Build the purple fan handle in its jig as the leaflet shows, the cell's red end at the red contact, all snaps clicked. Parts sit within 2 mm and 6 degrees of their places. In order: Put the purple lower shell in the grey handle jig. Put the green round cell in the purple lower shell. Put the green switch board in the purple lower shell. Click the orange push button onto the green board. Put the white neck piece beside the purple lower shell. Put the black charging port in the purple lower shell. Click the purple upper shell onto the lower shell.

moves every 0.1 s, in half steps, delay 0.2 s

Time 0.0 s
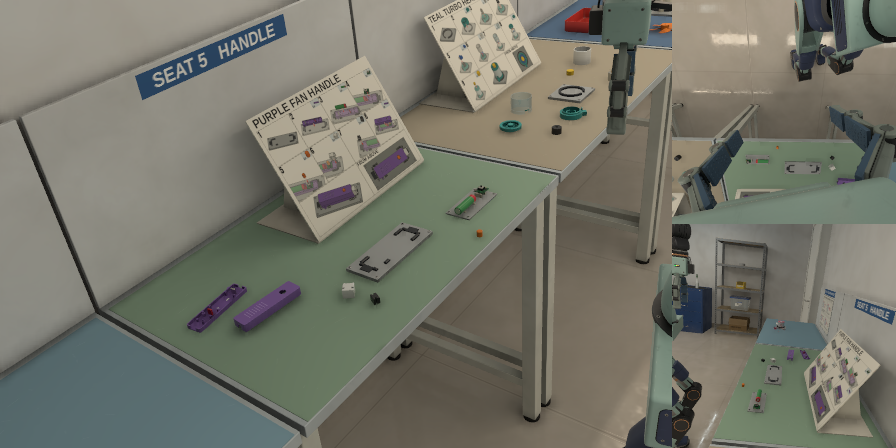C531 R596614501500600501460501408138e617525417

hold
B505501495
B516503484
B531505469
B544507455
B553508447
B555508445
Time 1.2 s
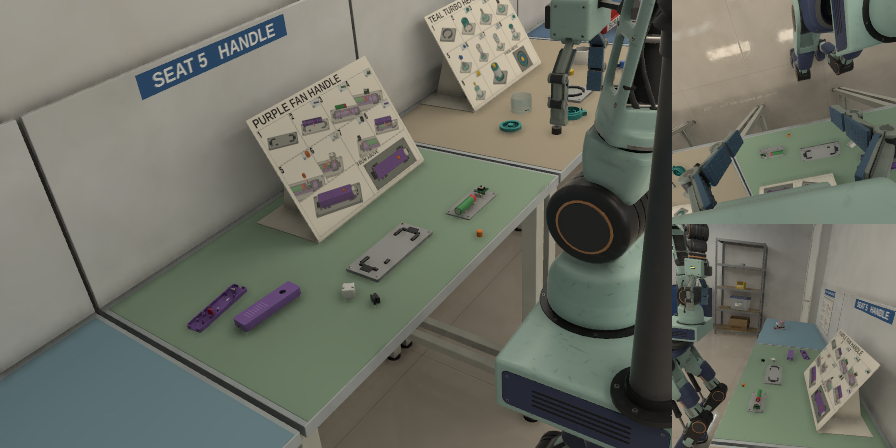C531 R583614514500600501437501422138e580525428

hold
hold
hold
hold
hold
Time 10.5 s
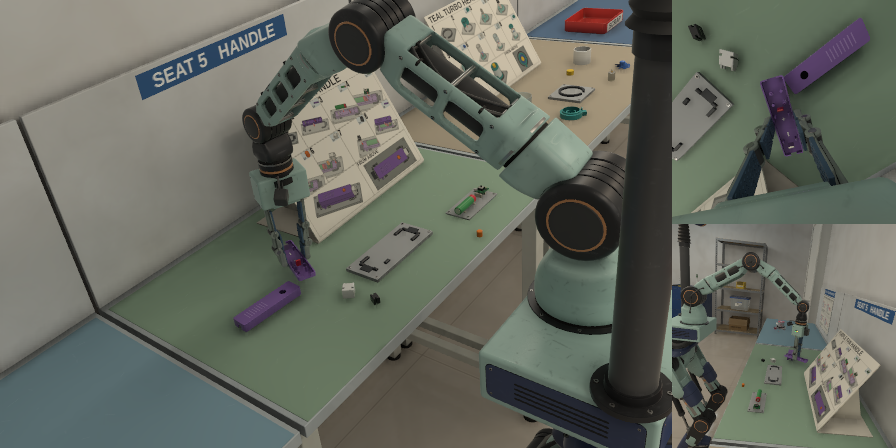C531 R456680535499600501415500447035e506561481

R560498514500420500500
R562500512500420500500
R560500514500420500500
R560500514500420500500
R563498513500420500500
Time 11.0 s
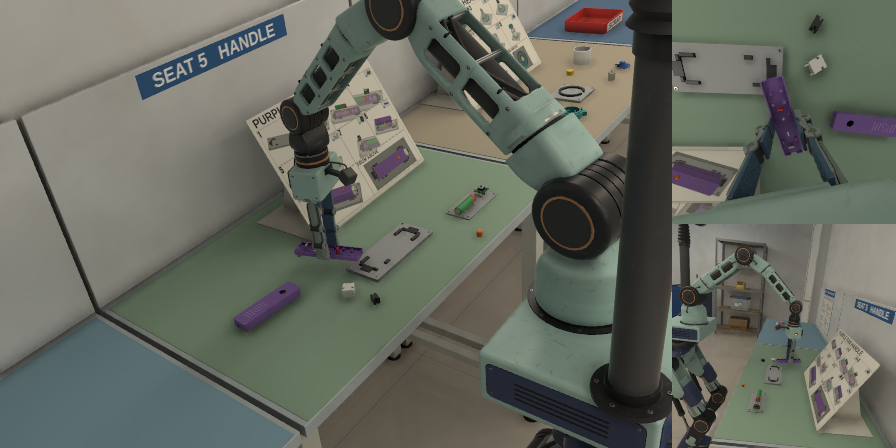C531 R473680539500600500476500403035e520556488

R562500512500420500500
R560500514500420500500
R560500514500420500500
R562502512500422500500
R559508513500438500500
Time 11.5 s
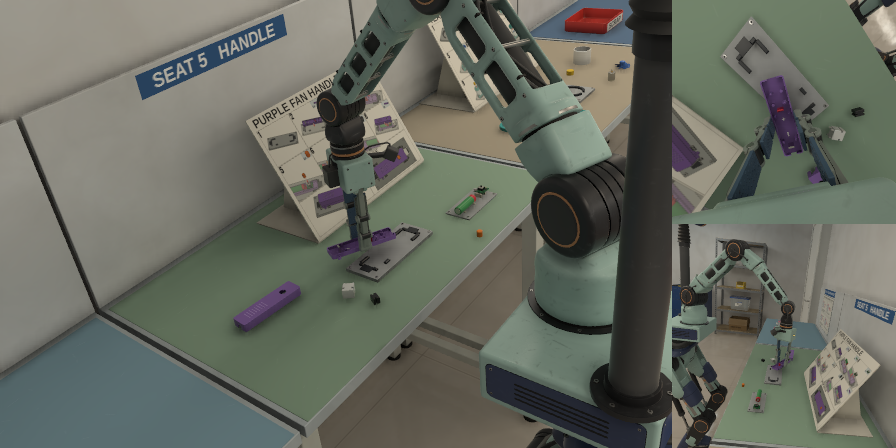C531 R490680543500600501550500414035e534552494

R552514513500460500500
R533518508500480500500
R513518502
R503512499
hold
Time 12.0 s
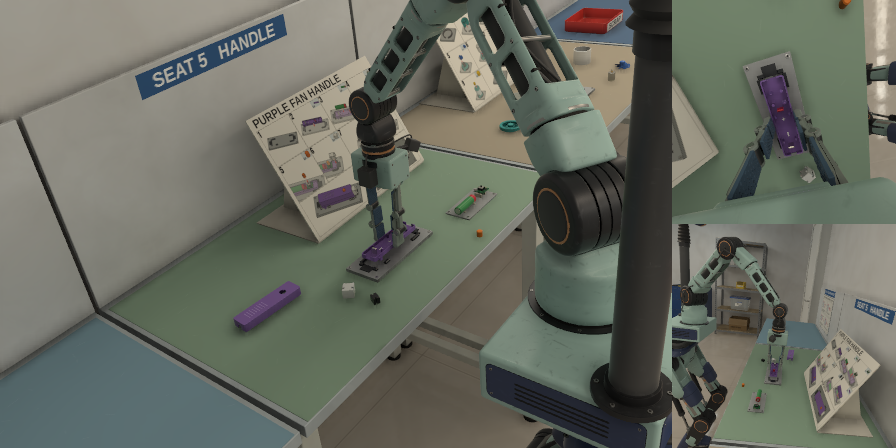C531 R501684545500600500576500435035e543552498

R500500500500498500500
hold
R500500500500500500500
hold
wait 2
R499502502
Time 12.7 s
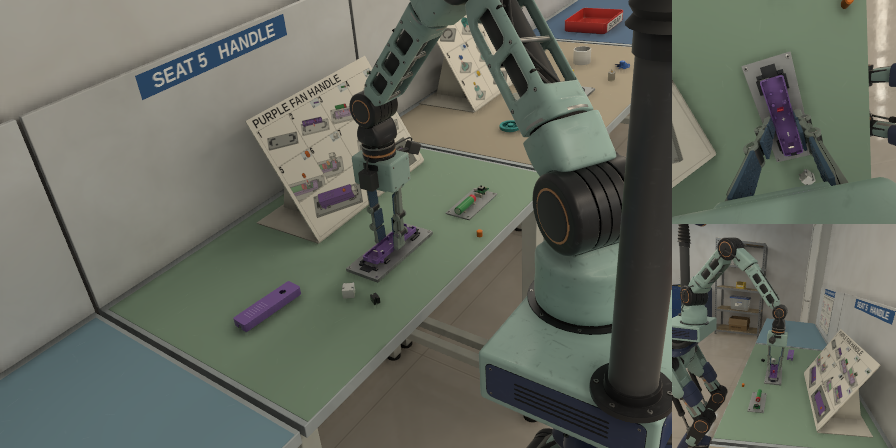C531 R501684545500600501577500436035e542553498

R498504503
R499508502
R500508500
R500508500
R500508500
R500508500
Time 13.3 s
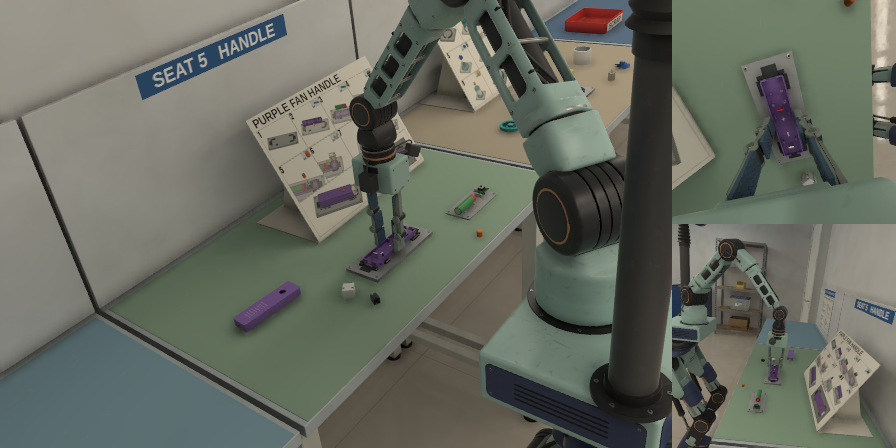C531 R501686546500600501577500436035e542554499

R500508500
hold
R500502500
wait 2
R500500500
R500498500500500500515
hold
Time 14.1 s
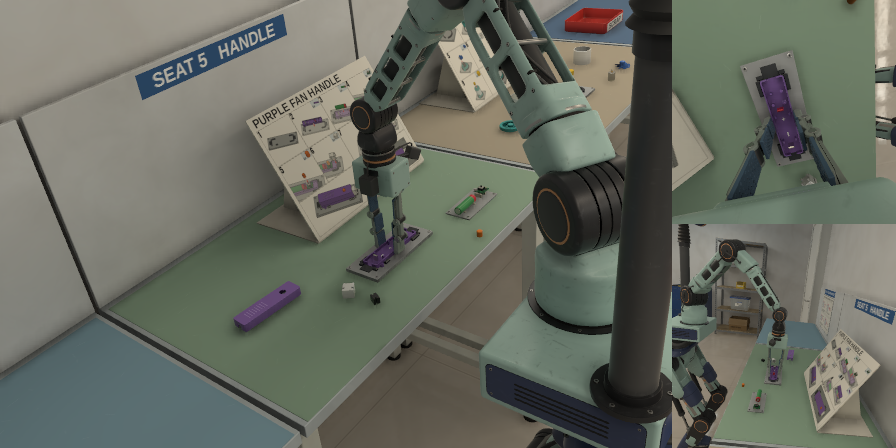C531 R501687546500600501577501436035e542554500

hold
R500500500
R500498500
R500490500
R502478501500500500486
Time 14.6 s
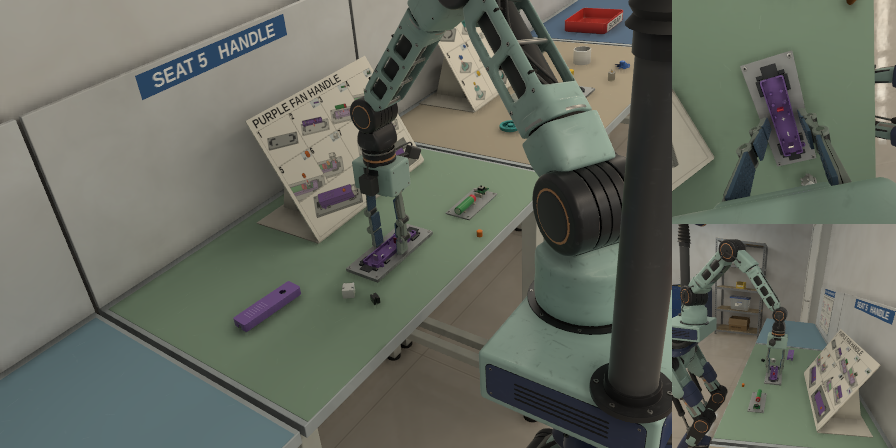C531 R501687546500600501577501436050e542554499

R512460511e509482482
R527450521e518478483
R551462539
R575480557
R588494566
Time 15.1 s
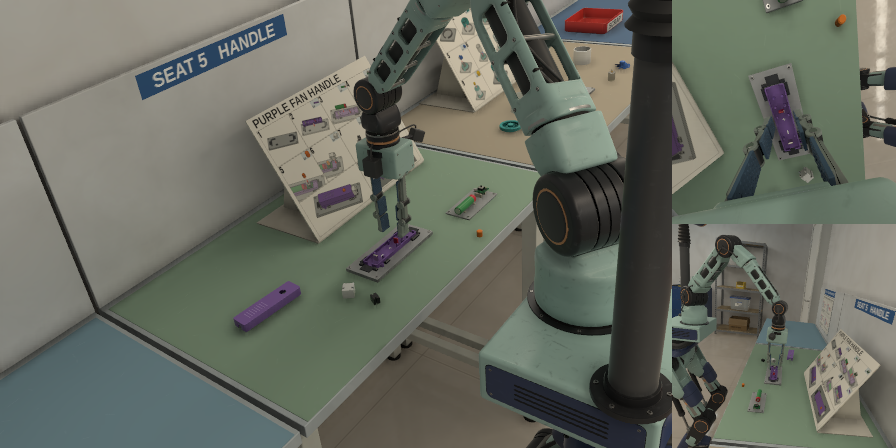C531 R507677550500600501577501436036e546550496

R588500566
R588502563
R586500565
R580502561
R573506556503500499500
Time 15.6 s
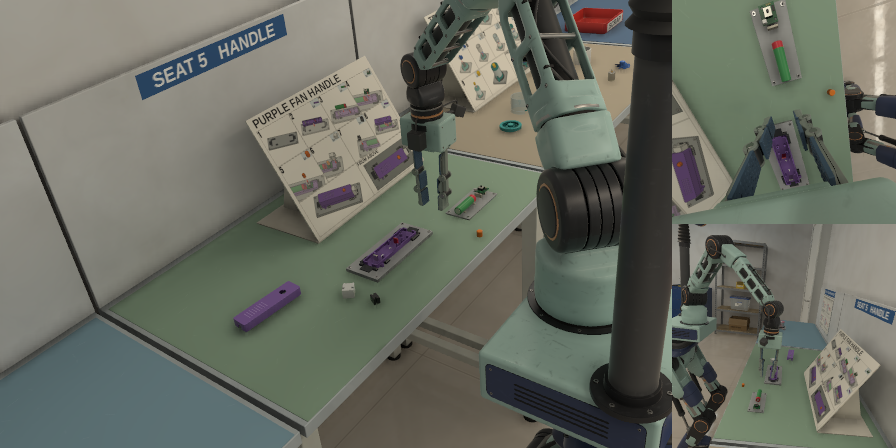C531 R532676568500600500577500436036e559555503

R558516543
R540524529
R521524516
R508518506
R502510501
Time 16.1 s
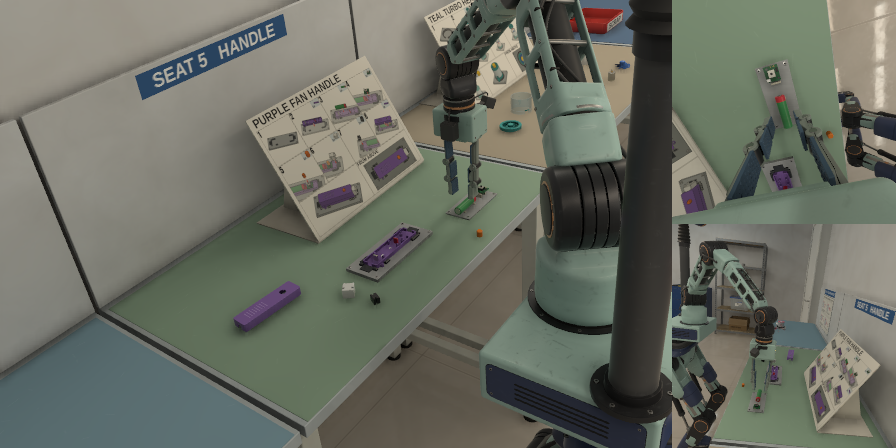C531 R545681579500600501577500436036e565561509

hold
hold
hold
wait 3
R501510498
R501520498
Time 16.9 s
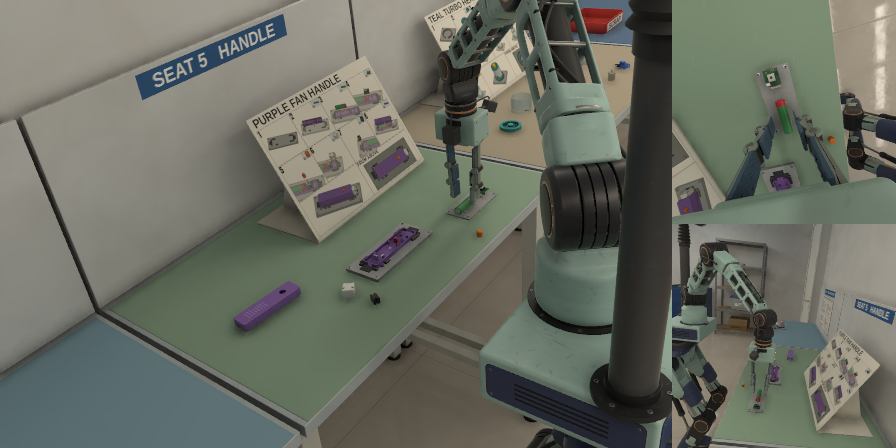C531 R546682579500600501577501436036e565562509

R500524500
R500518500
R500510500
hold
hold
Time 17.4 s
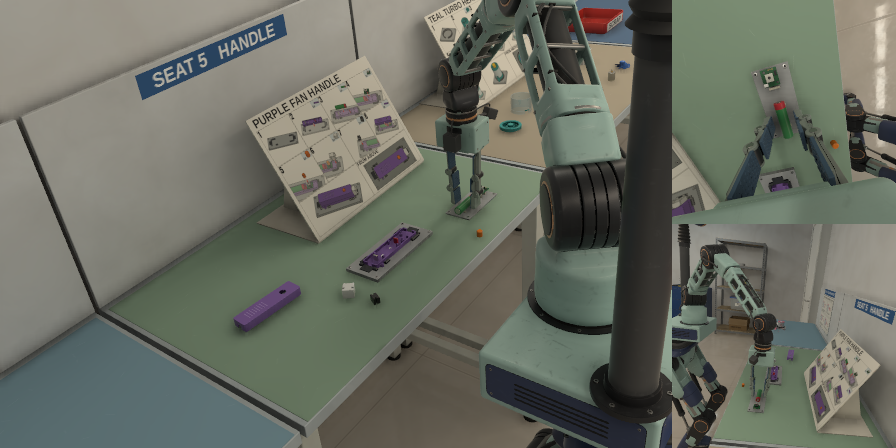C531 R546686579500600501577500436036e565564511

R500500500500500500464
hold
hold
hold
hold
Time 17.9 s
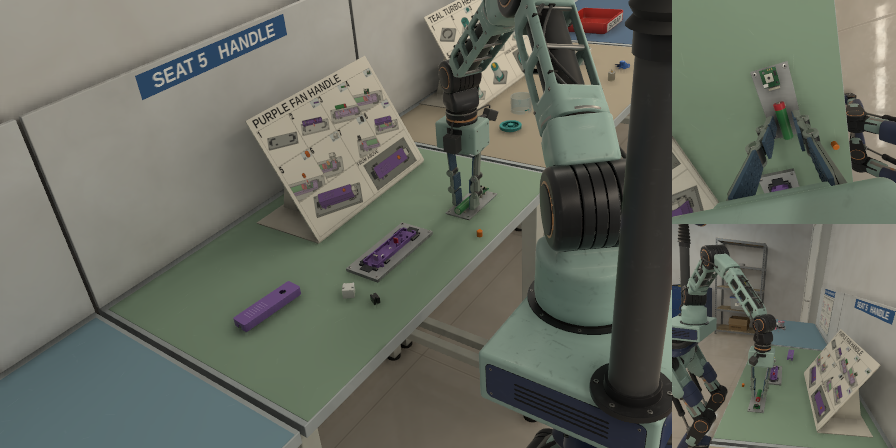C531 R546687579500600501577501436019e565564511

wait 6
R501500498
hold
hold
R500490500
R497478498
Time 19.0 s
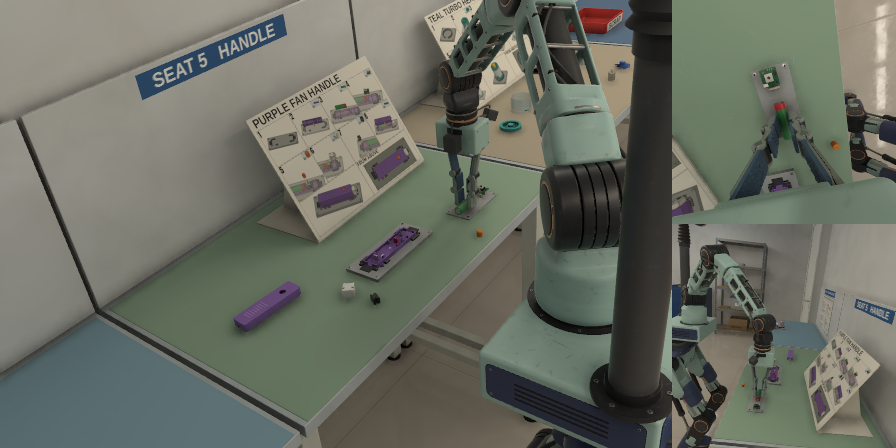C531 R546687579500600501577501436017e565564511

R482466488
R463460473
R439468454
R422484441
R414494435
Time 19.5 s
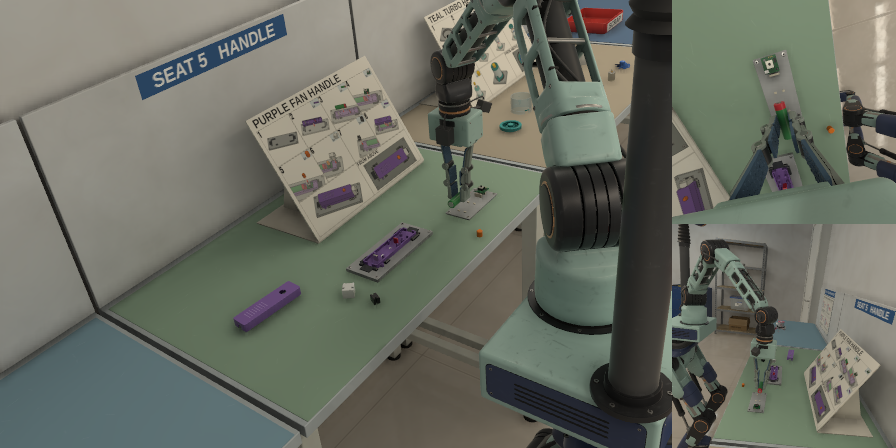C531 R538679573500600502577501436017e562557505

R413496432497500501500
R414496435
R414496435
R419496438
R427500444
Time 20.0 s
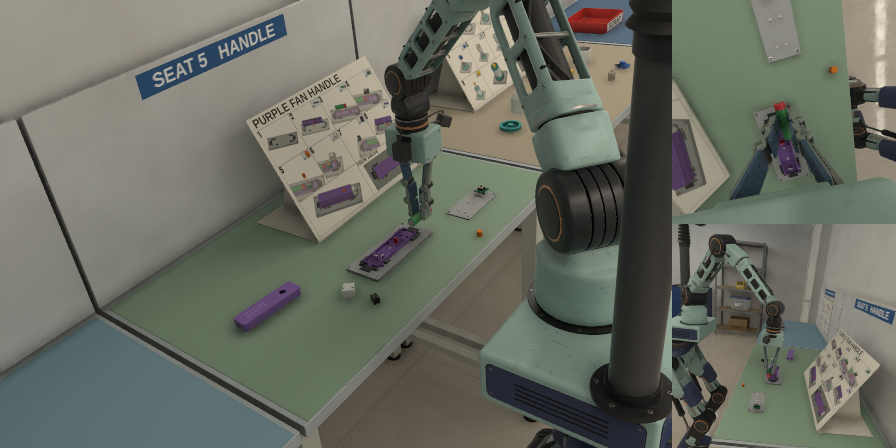C531 R514677555500600501577501436017e550550498

R442504454
R456508466
R473514479
R488516492
hold
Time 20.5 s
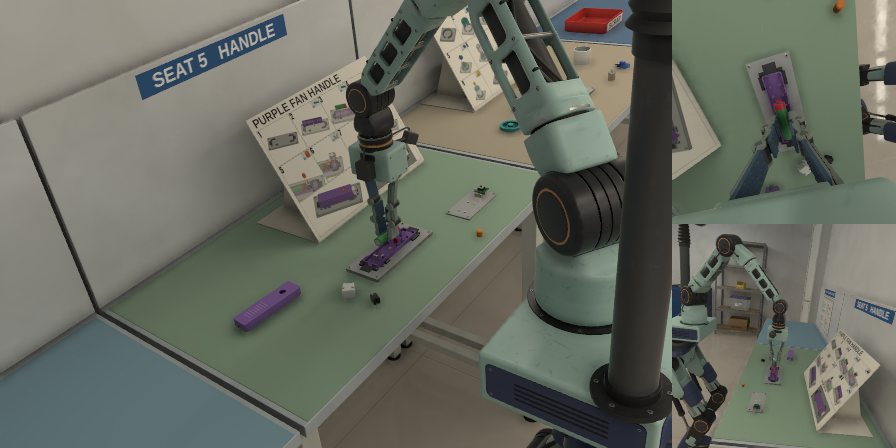C531 R499679543500600501577501436017e542550495

hold
hold
R500500500
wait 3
R500502500
R500504500
R500506500501500498500
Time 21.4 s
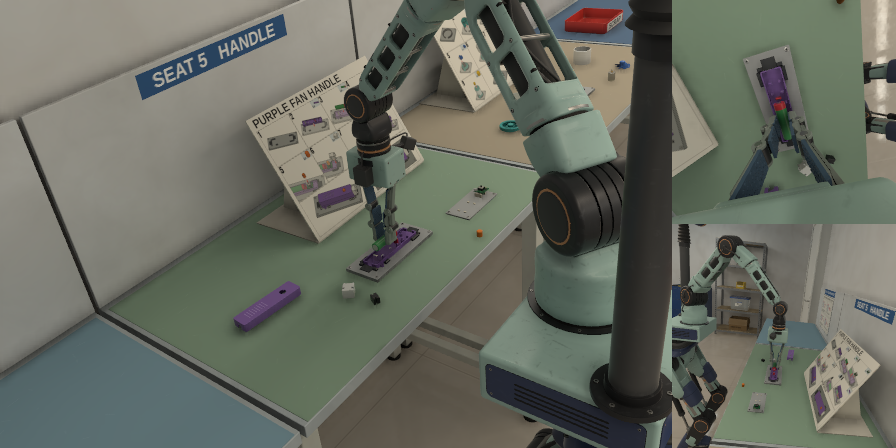C531 R499681543500600501577501436017e541550495

R500508500
R500510500
R500510500
R500510500
R500510500
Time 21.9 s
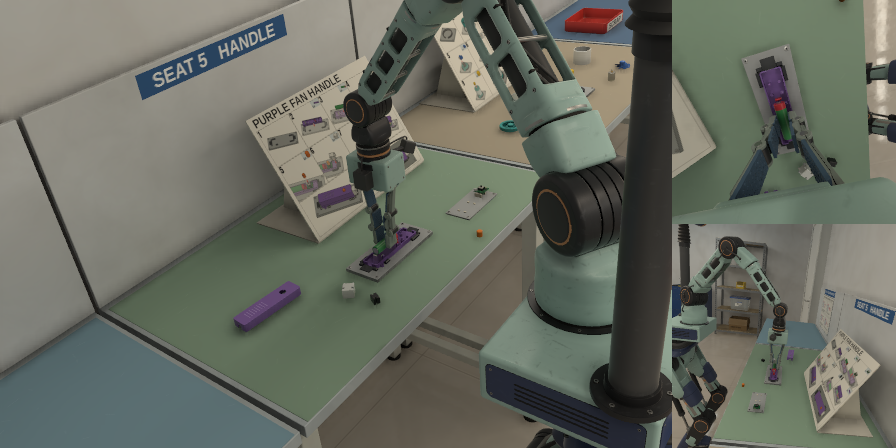C531 R499683543500600501577501436017e540551496

R500510500
R501510498
R503514499
R503516499
R503514499
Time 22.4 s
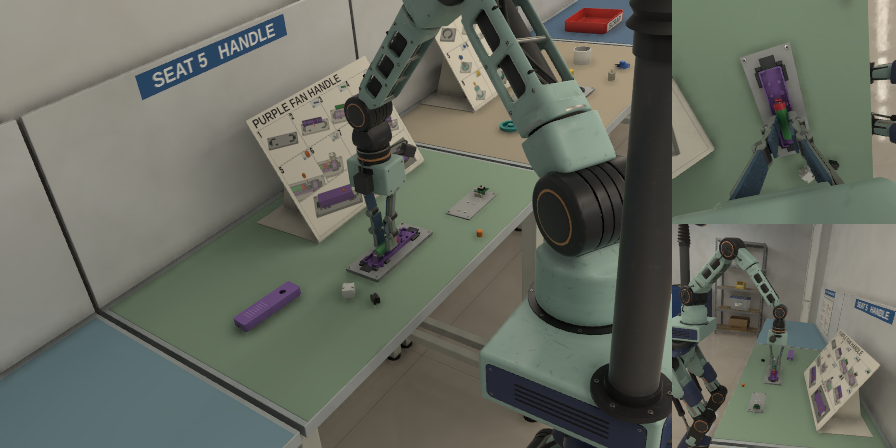C531 R499685543500600502577501436017e540552497

hold
hold
R501504498
R501500498498500499510
R501500498498500499508
hold
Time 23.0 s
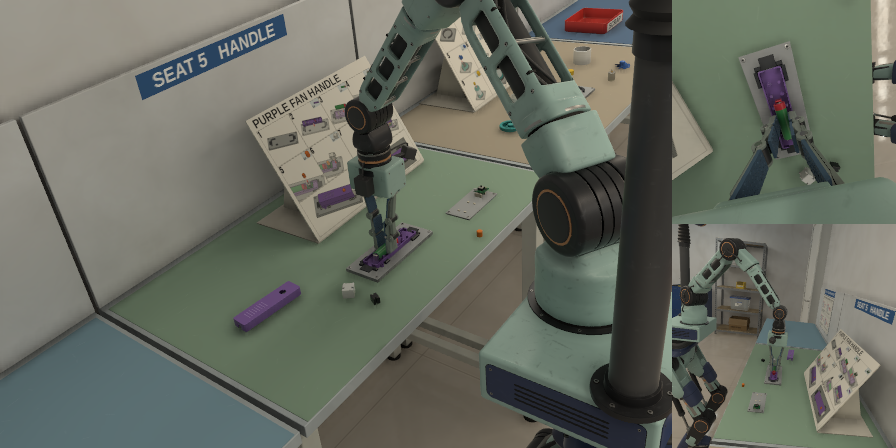C531 R499685543500600501577501436017e540553497

hold
R499498502
R499488502
R503476502500500500514
R521462516
R538456533
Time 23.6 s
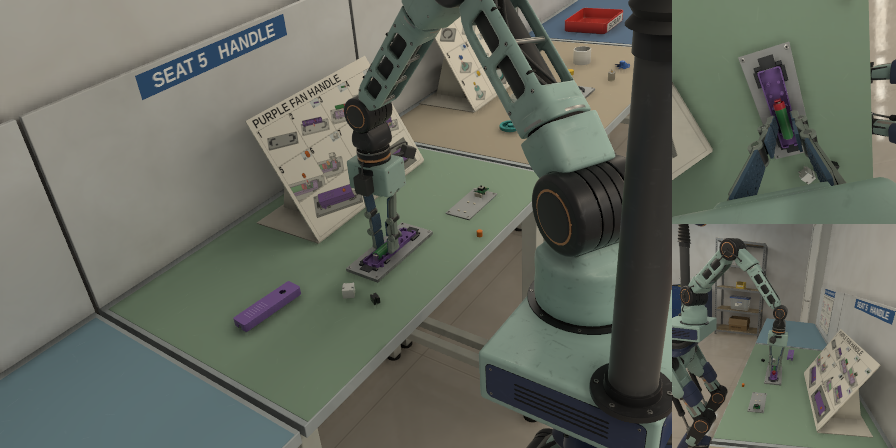C531 R499684543501600501577500436025e540552496

R561470553
R579488569
R588498578
R588500578
R590500577502498501500
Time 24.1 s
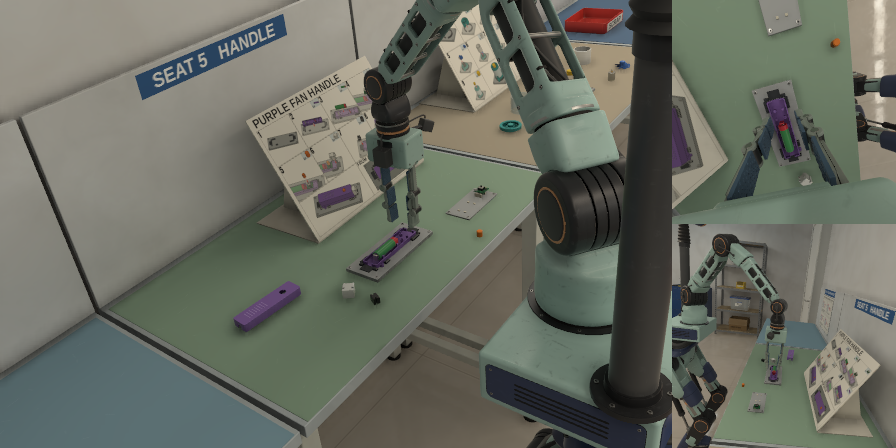C531 R514676556501600501577500436039e551552500

R589502576
R589500576
R589502576
R585502574
R578504567
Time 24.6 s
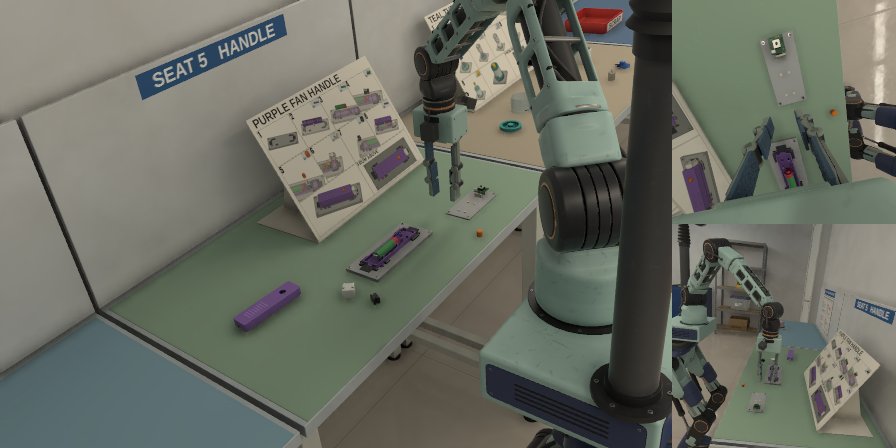C531 R539676577500600500577500437039e564561508

R563512554
R545518540
R525522524
R509520508
R502512501
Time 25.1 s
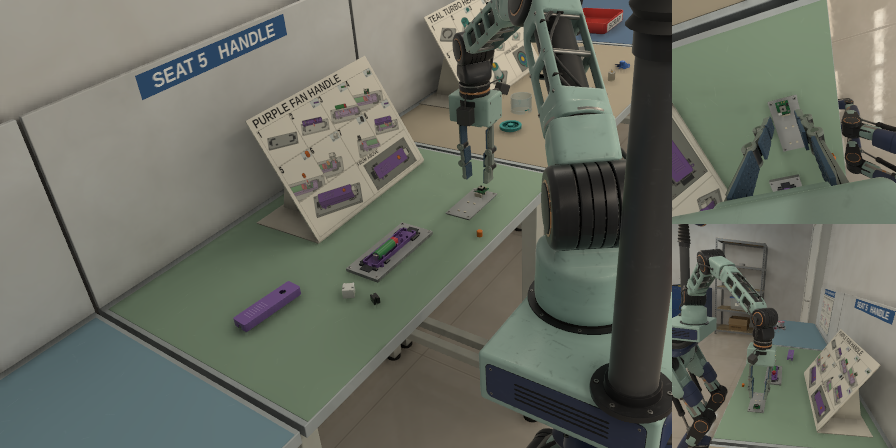C531 R556679592500600500577500437039e570572515

hold
hold
hold
hold
hold
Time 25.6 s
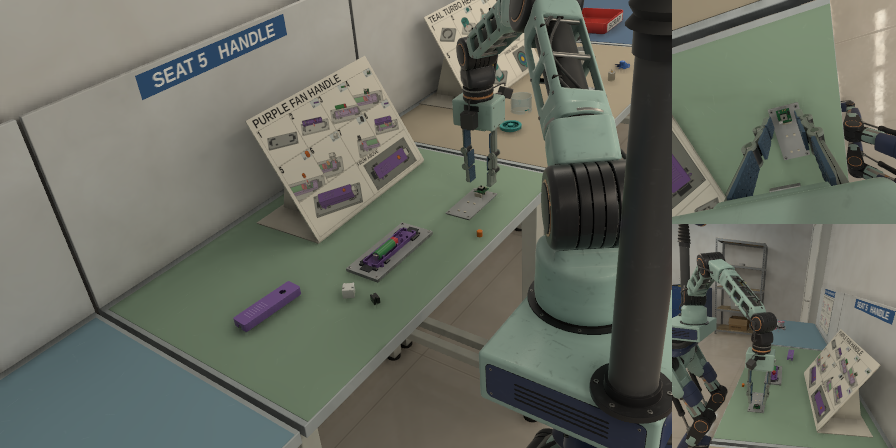C531 R557681593501600501577500437039e570572515

hold
R500512500
R501524498502502501500
R501528498
R500522500
R500512500502500501500
R500504500
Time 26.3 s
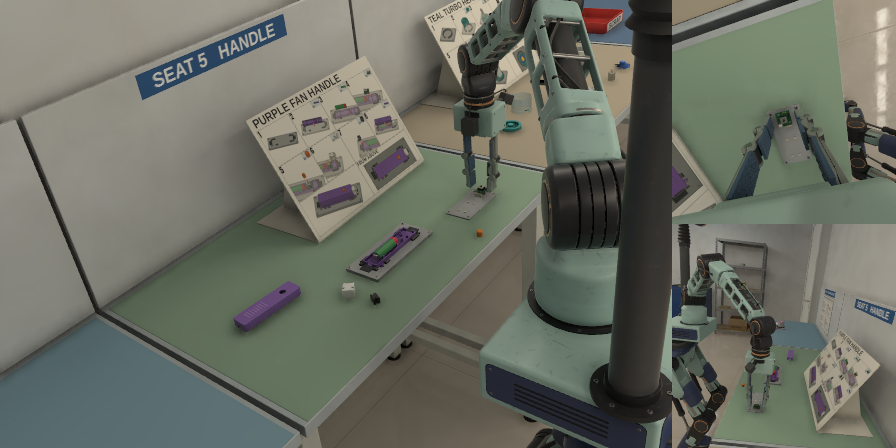C531 R557686593500600502577501436039e571574516

hold
R500500500500500500461
hold
R500500500
hold
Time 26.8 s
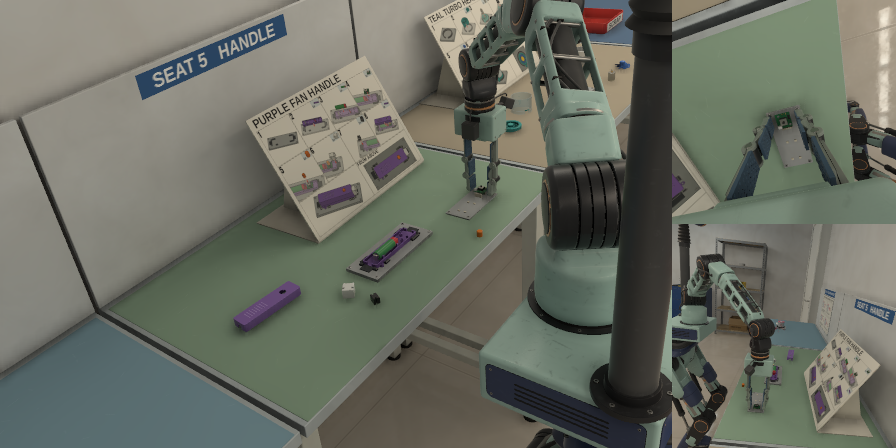C531 R557687593500600502577502436032e571574516

hold
hold
hold
hold
R500490500
R495478497
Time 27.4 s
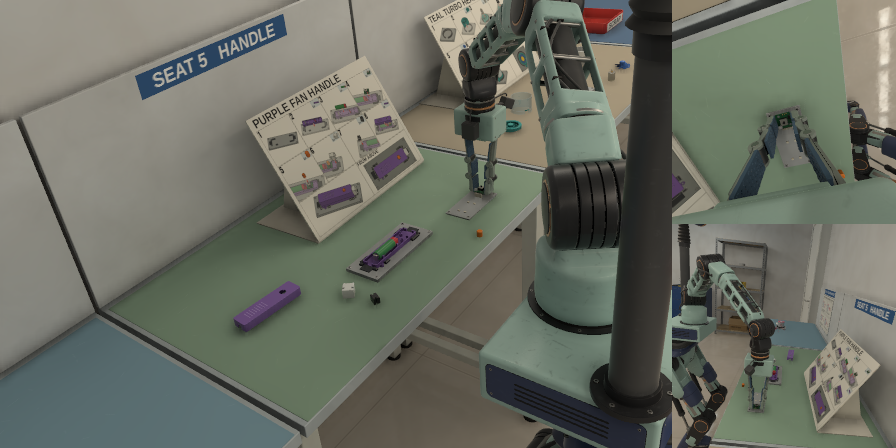C531 R557687593500600502577502436024e571574516

R476468482
R454468464
R432478447498500499500
R416490434
R411496428
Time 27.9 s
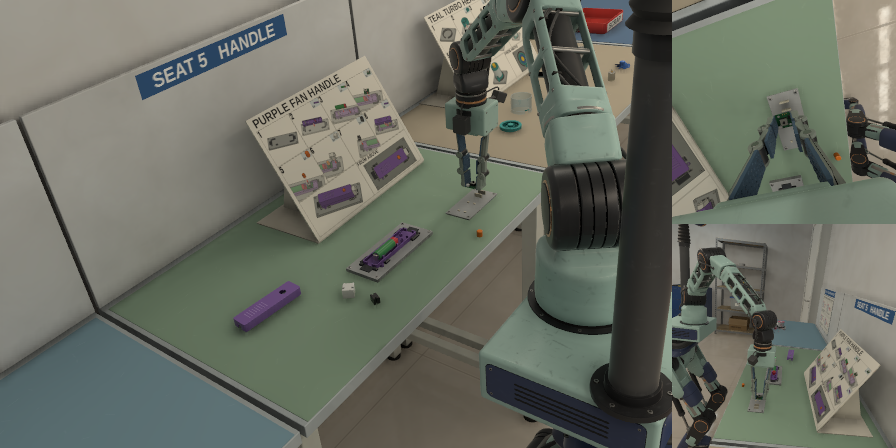C531 R548680586500600503577502436024e567565511

R412498429497500501500
R414498431
R414498431497500501500
R416498432
R421500438
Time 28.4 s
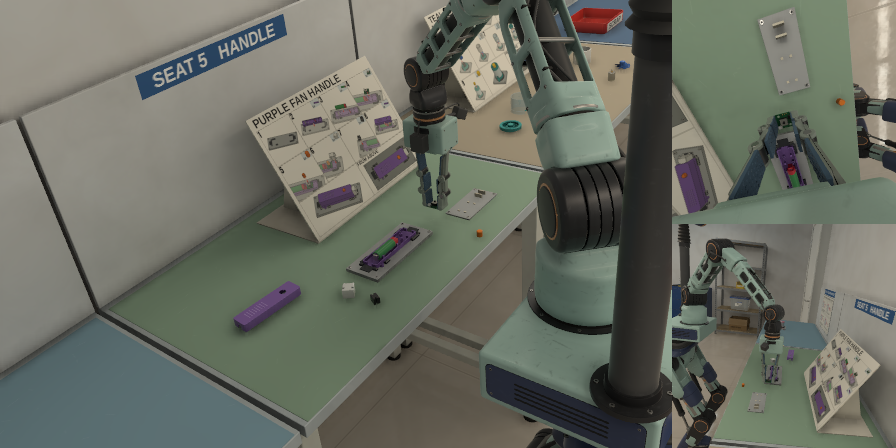C531 R524679566500600502577501436024e555556504

R437506451
R454510464
R472514477497500501500
R488516489
hold
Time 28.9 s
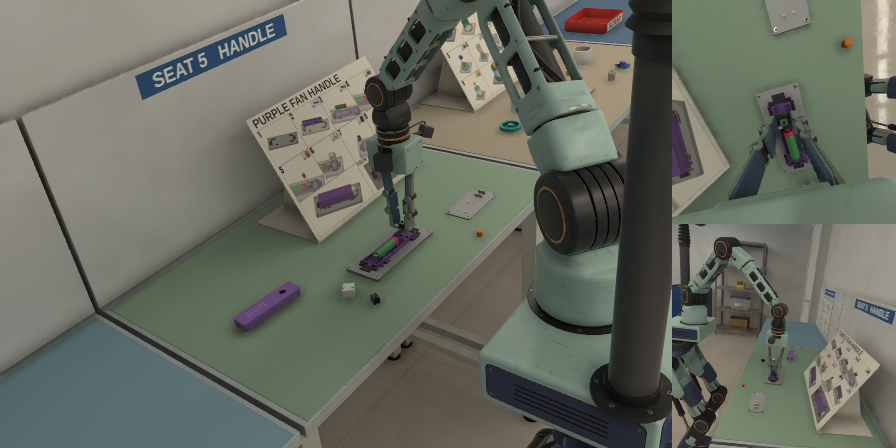C531 R508681554500600501577501436024e546553500

hold
hold
hold
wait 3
R500502500502498501500
R501504498503498502500
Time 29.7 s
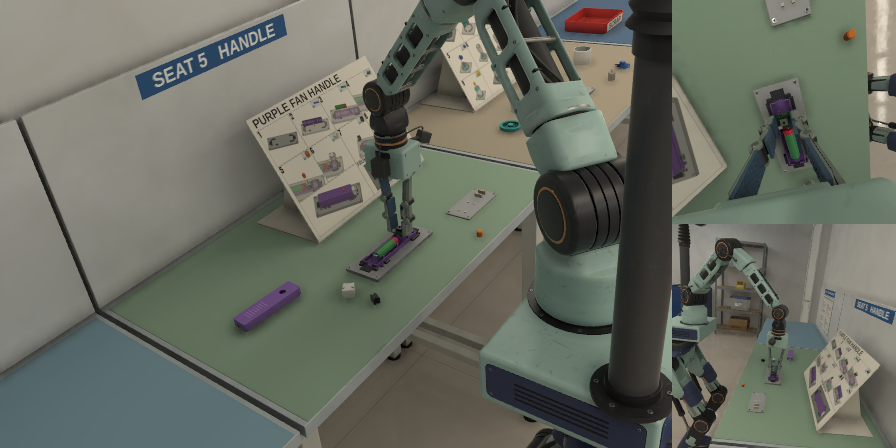C531 R508683553500600501577501436024e546554501

R501508498
R502510501
R500510500
R500510500
R500508500
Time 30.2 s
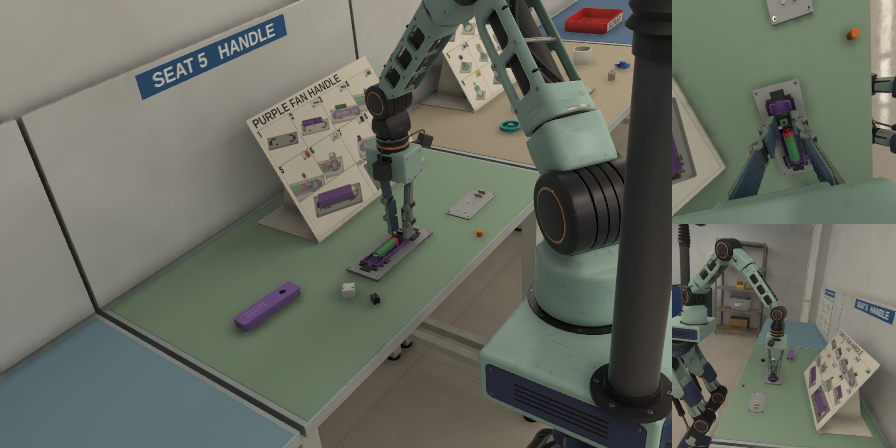C531 R508685553499600502577502436024e546554501

hold
hold
hold
R500500500500500500510
R500500500500500500507
hold
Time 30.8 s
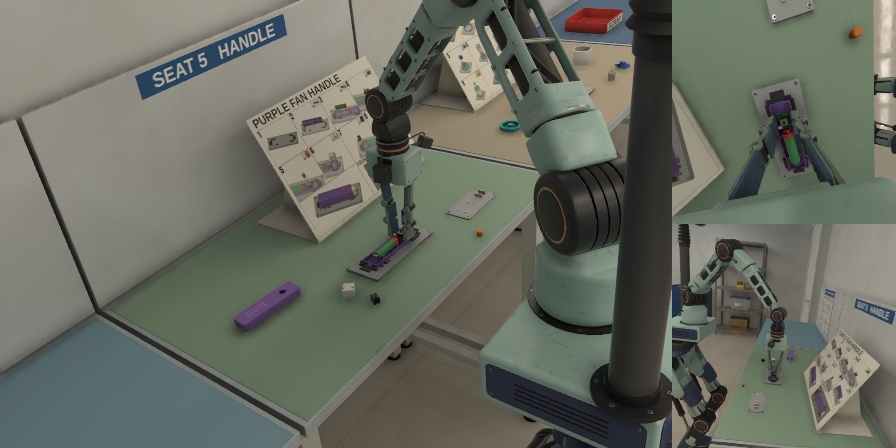C531 R508685553499600502577502436026e546555501

hold
R501498498
R500490500
R502478501
R517464499
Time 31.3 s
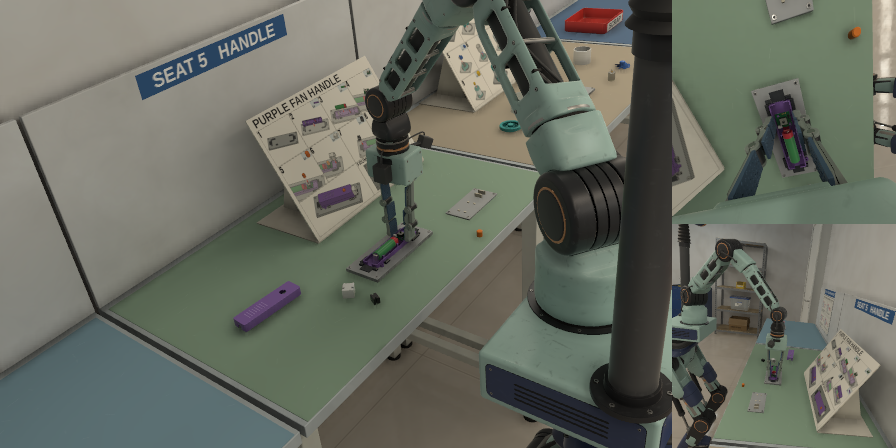C531 R508685553499600502577502437032e546554501

R537456498
R567468497
R594486496
R607496495498498499500
R604500495
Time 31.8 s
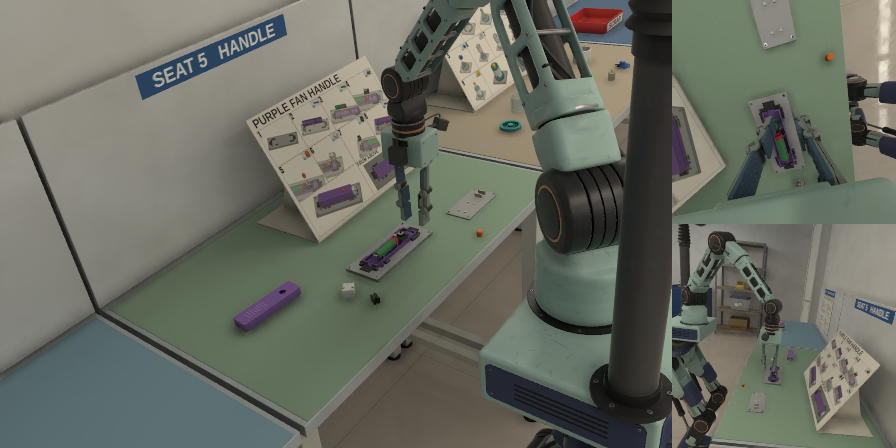C531 R522677553499600502577502436032e555547496

R597506495499498497500
R587514496
R560526497498500499500
R536536497
R516532498
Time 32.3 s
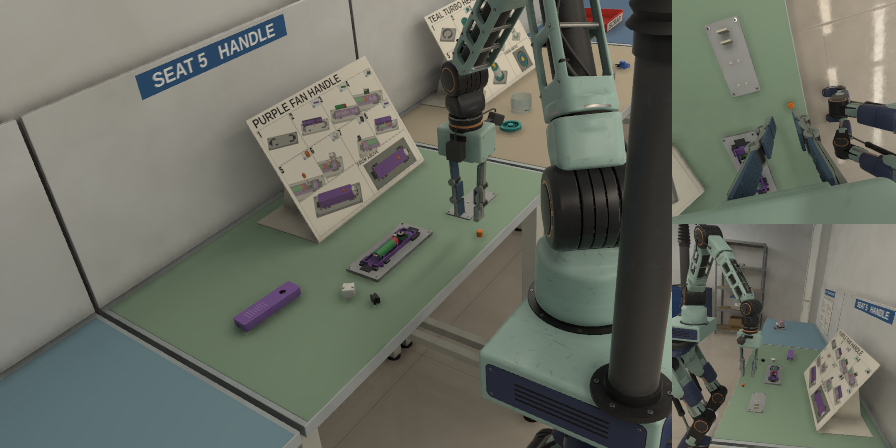C531 R546679551499600501578501438032e567546494

R504522501
R500510500
hold
hold
hold
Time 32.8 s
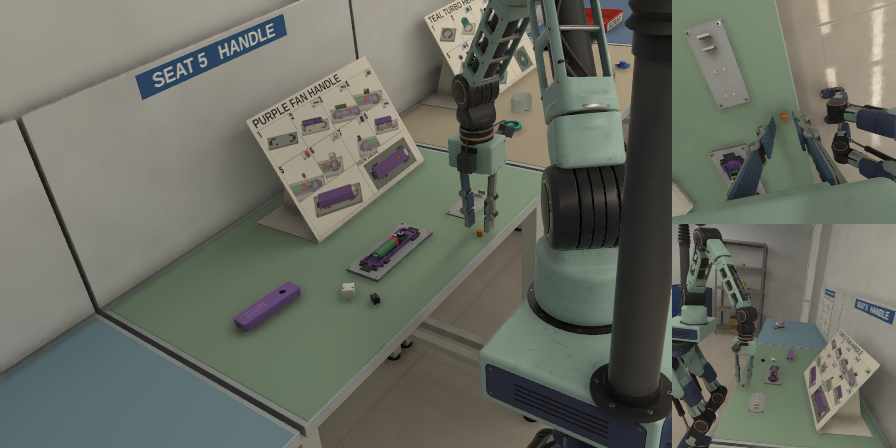C531 R548685551500600501578501438032e568548497

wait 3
R500510500
R500520500
R500520500501500498500
R500516500
R500510500
